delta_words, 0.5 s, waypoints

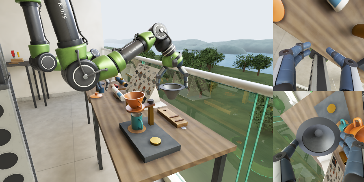R 159 205 695, 4 100 1, -100 4 -1, 108, tips 0 -63 145, 12 62 147, -12 62 147. L -243 331 1087, 1 100 -1, 83 -1 -55, 41, tips 0 29 145, 12 -28 146, -12 -29 146. Base. Camera 471, 0 31 95, 100 1 0

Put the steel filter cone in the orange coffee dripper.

R left 126 up 64 away 28 cw 2 tipright 1 close 15t500511502i500489502m500491501 L left 58 down 23 away 109 ccw 24 open 1t500500500i500499500m500500500 B500500500
